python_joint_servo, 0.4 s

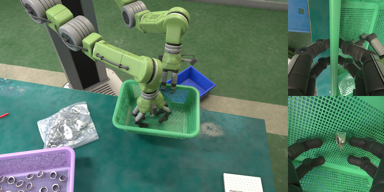R joints -19 53 9 36 142 110 90, 692 1 70, 14 0 -99, 29 96 4, 40, tips 18 -28 131, 18 28 131, -18 28 131, -18 -28 130. L joints -2 12 44 64 153 125 -79, 640 111 133, 32 -30 -90, 67 -61 44, 0, tips 18 5 146, 18 -7 146, -18 -7 146, -18 5 145. Torso joints 626. Camera 1033 -265 807, -50 33 -80, 56 83 0
right.servo_j([-0.332, 0.927, 0.156, 0.626, 2.477, 1.917, 1.577])
right.gripper.move(0.040)
right.move_thumb(0.018, -0.028, 0.131)
right.move_index(0.018, 0.028, 0.131)
right.move_middle(-0.018, 0.028, 0.131)
right.move_ring(-0.018, -0.028, 0.130)
left.servo_j([-0.027, 0.216, 0.773, 1.121, 2.673, 2.179, -1.371])
left.gripper.move(0.000)
left.move_thumb(0.018, 0.005, 0.146)
left.move_index(0.018, -0.007, 0.146)
left.move_middle(-0.018, -0.007, 0.146)
left.move_ring(-0.018, 0.005, 0.145)
torso.move(0.626)

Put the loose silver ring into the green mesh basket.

right.servo_j([-0.333, 0.915, 0.232, 0.646, 2.414, 2.036, 1.511])
right.gripper.move(0.038)
right.move_thumb(0.018, -0.027, 0.131)
right.move_index(0.018, 0.027, 0.130)
left.servo_j([-0.026, 0.214, 0.774, 1.124, 2.676, 2.178, -1.370])
left.move_thumb(0.018, -0.021, 0.129)
left.move_index(0.018, 0.026, 0.124)
left.move_middle(-0.018, 0.024, 0.127)
left.move_ring(-0.018, -0.028, 0.122)
